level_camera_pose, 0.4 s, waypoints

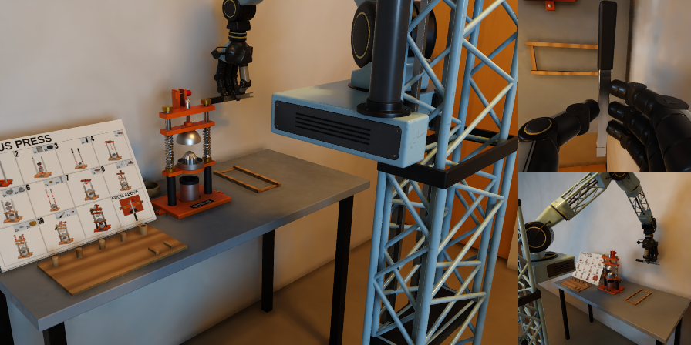R -80 345 1762, -6 100 7, -66 -10 75, 9, tips 0 -18 175, 30 13 178, 0 13 178, -30 13 178. Base. Camera 629, 0 34 94, 100 -1 0
R480586691494600507434490575009t500500500i500500500m500500500r500500500 B500500500

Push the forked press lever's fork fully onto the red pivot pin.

R481566678492600505421490561000t500519492i500489496m500492497r500489496
